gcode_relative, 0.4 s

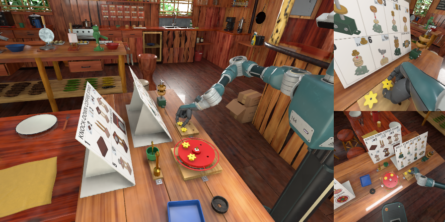R 536 -221 34, 29 30 -91, 76 -65 3, 14, tips 15 27 124, 15 69 125, 7 44 66, -10 41 59, -21 39 54. Base. Camera 587 576 593, 3 -85 -52, -100 -6 4

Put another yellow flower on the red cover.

G91 G1 X0.9 Y-0.1 Z17.9 A0.0 B0.0 C0.0 S0.5
M100 (middle) 0.0 0.0 -2.8
M100 (ring) 0.1 0.1 -1.5
M100 (little) -0.4 1.1 -1.9
